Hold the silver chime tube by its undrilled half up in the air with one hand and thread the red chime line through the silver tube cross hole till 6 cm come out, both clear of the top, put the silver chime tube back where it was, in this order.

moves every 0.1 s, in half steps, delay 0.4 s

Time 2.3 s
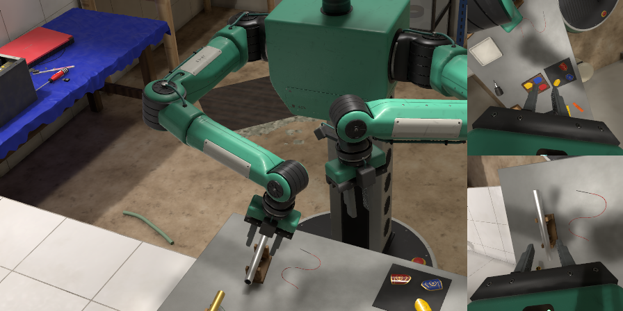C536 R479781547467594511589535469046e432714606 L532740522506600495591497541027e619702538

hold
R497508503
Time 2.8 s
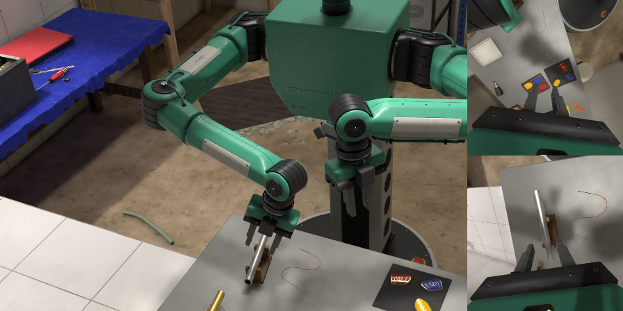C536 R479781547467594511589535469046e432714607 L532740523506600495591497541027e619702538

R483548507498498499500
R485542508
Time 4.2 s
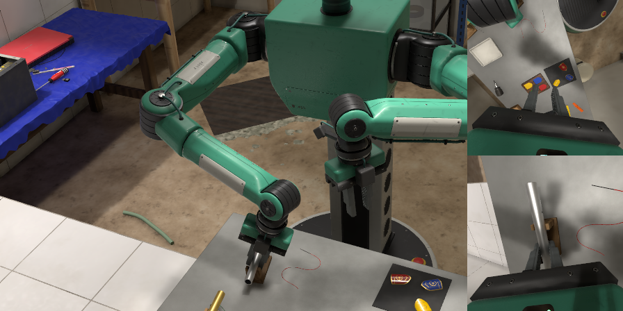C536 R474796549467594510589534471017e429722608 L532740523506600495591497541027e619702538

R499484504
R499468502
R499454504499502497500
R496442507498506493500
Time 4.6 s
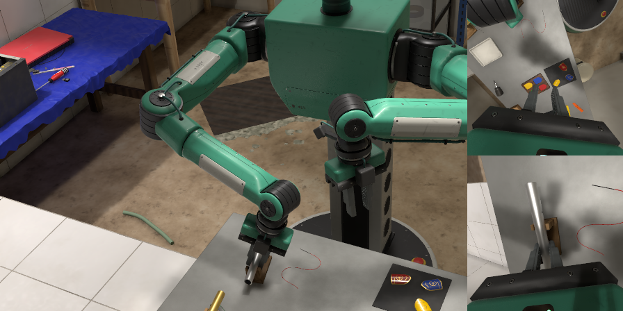C536 R474795549467594510589534471017e429722608 L532740523506600495591497541027e619702538

R493436510497514489500
R487442515495522484500
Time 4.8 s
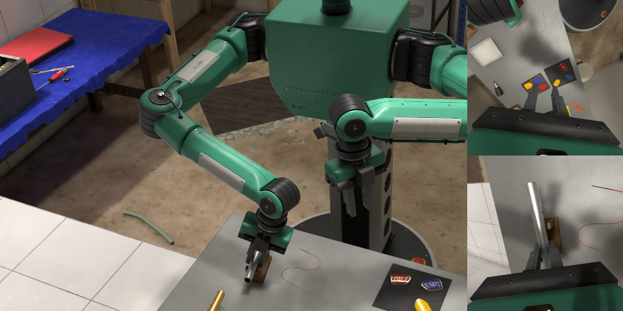C536 R474794549467594510589534471017e429721608 L532740523506600495591497541027e619702538

R481450519494530477500
R478456523496536474500
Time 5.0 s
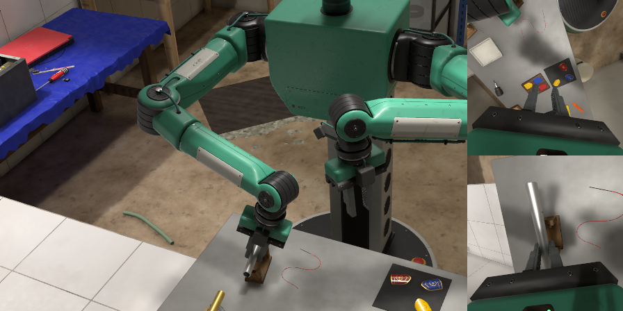C536 R474788549469594510589533470017e428719609 L532740523506600495591497541027e619702538

R478458525496540472500 L497500503
R480460525499542470500 L493508510498496499500
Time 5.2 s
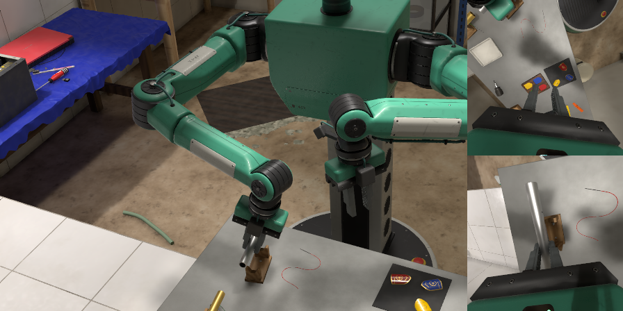C536 R473782550474596511589528464017e425716611 L532740523506600495591497541027e619702538

R478460525501540469500 L488520519498494499500
R478460525503540470500 L479540533498490499500
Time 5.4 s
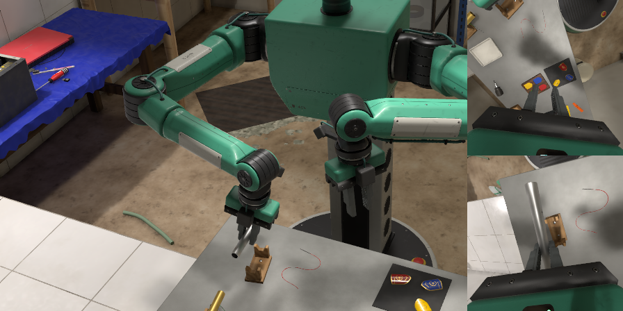C536 R471776553486598511585517450017e417715617 L532740523506600495591497541027e619702538

R478460525505540470500 L469558545497486501500
R478460525509540471500 L462574555497482501500
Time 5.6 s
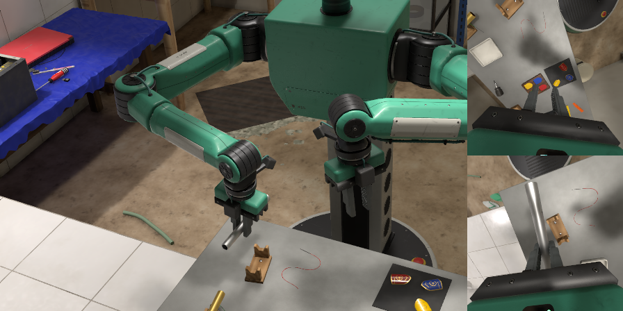C536 R469772555499599511577508437017e412715623 L531740524506600494591497542027e618702537

R478460525511540470500 L456580560498482499500e458526487
R478458525513540471500 L456584562498480499500e452526487
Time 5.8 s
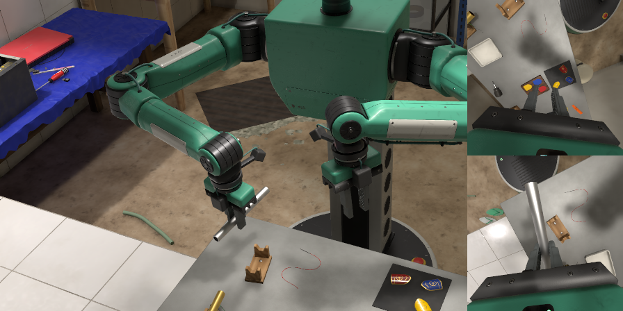C536 R467768557508599511570502429017e409716625 L530743525507600494590497544027e618702537

R478458525515538471500 L456584562496480501500
R478458525520536470500 L457584564496480501500
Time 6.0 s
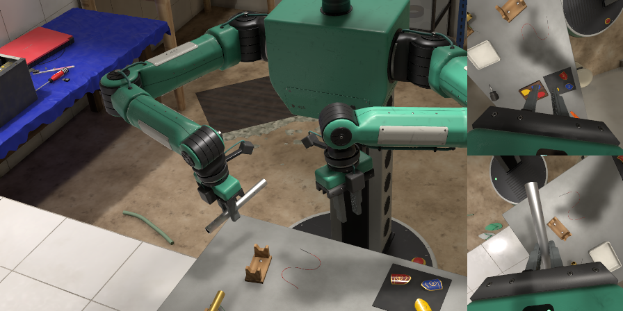C536 R465764559521597511559497419017e405717631 L526750531507600493587498549027e616705536

R478458523520534470500 L460586563497480501500
R481460521518530474500 L459584558497482501500
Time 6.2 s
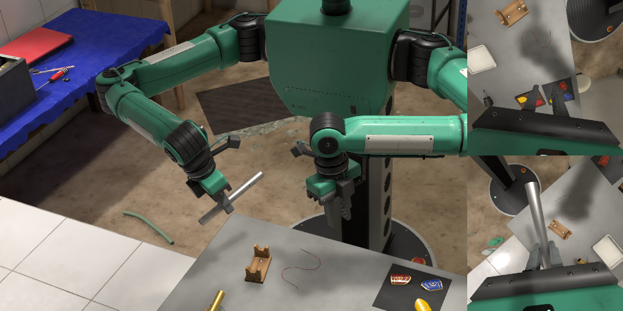C536 R462760562533594511545494411017e401718636 L522759537508599493583497555027e612707535

R484466518517524478500 L465582552497484501493
R490476514514516483500 L473574540497488501500
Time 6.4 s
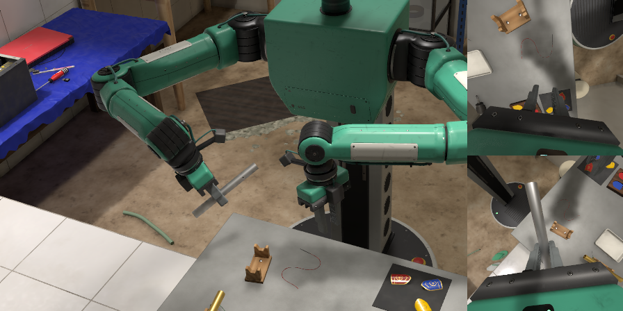C536 R460756564544589511532495405017e398719641 L517768543508599492579498561027e606710534

R495484509509510490500 L484564526497492501500
L492544512
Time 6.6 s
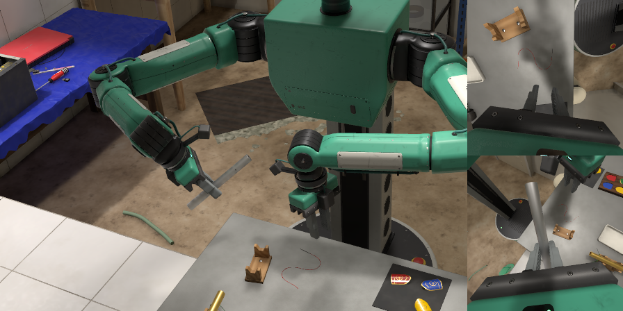C536 R457752566555583511520500402017e395721646 L513777550509599492574499567027e600715533

L500528506500498500500
R501498503500500500500 L501512503
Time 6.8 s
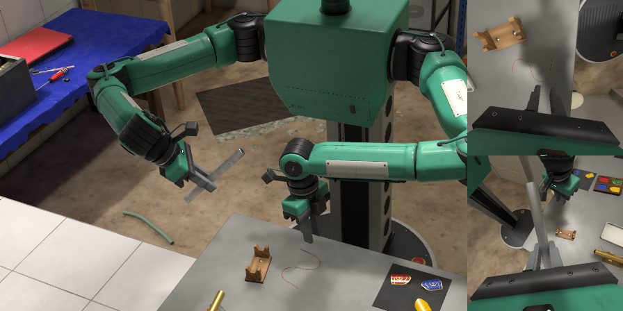C536 R456748568562578511512504401017e394721649 L509786555509599492570500571020e594720533

hold
L502498501
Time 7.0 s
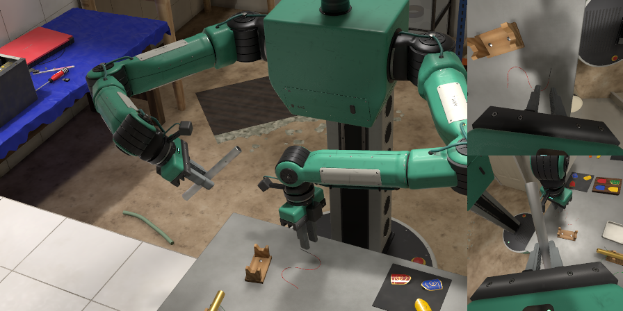C536 R455747569564576511509507401017e393722650 L507793558509599491569500573020e590724533

R502498501
hold
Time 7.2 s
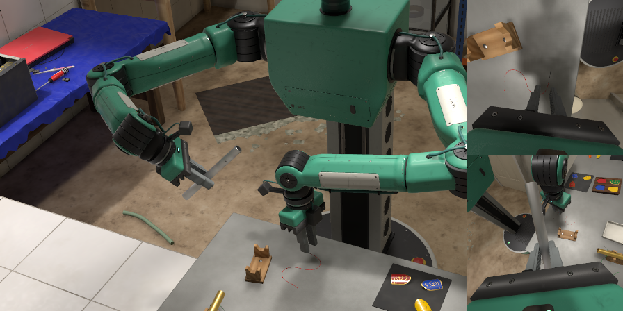C536 R455747569564576511509507401017e393722650 L508795558509599491568500573020e589726533

hold
R504498501 L503498499
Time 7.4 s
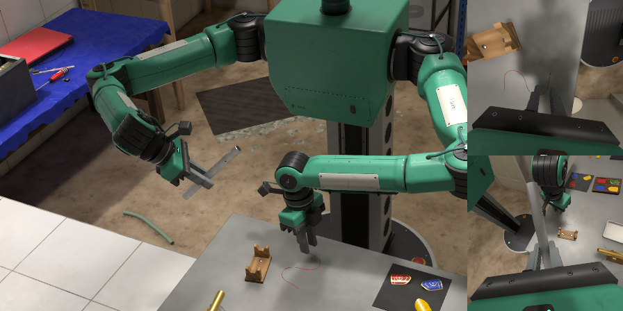C536 R455747569564576511509507401017e393722651 L507795558509599491568500573020e589726533

R506498500e501492498
Re501494496 L504498499e500494500
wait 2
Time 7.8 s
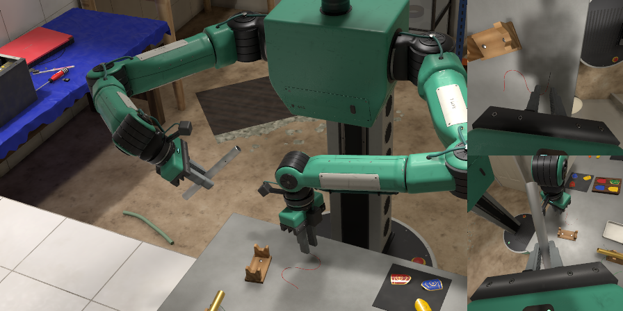C536 R455747569564576511509507401017e393722651 L508795558509599491568500573020e589726533

hold
L503506503500500500497
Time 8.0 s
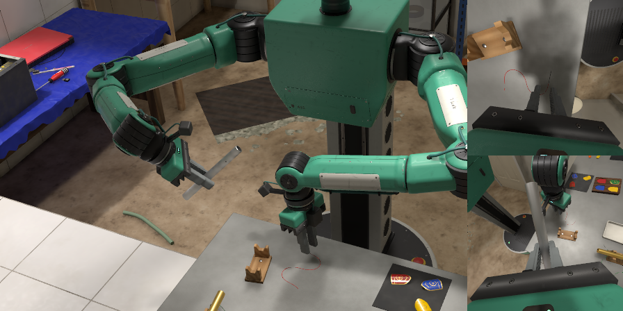C536 R456747568564576511509507401017e393721650 L508795557509599491568500573020e590726533

L505514506500498500500
L508522507
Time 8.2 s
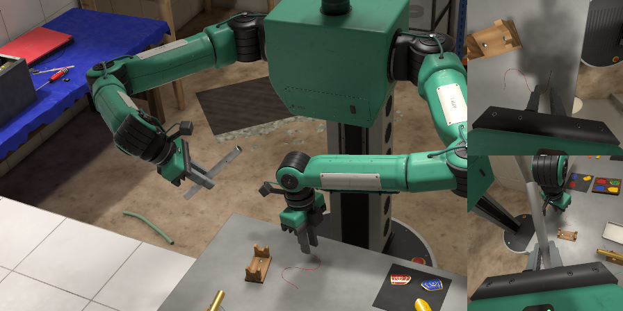C536 R456747568564576511509507401017e393721650 L508795557509599491568500573020e590725533

R501498503 L508524507500498500500
L507520504
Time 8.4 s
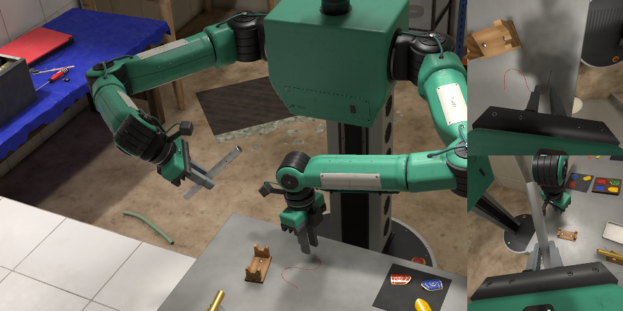C536 R456747568564576511509507401017e393721650 L508795557509599491568500573020e590725533

L503510503
L501504503499500502497
